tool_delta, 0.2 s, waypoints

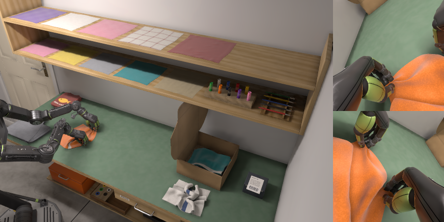R -601 1361 1522, 3 100 0, 94 -3 33, 2, tips 16 43 122, 20 60 125, 4 59 125, -12 54 122, -28 56 109. L -551 1360 1673, 4 100 -2, -98 4 18, 3, tips 17 -41 122, 21 -60 125, 4 -59 125, -13 -56 122, -28 -57 109. Base. Camera 1384, 0 58 82, 100 0 0

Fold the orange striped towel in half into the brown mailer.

R474498465497499512498t501510496i500490496m501495499r500500500l500500500 L507486464500500498497t500487495i500511496m500504498r500501500l500500500 B500500500
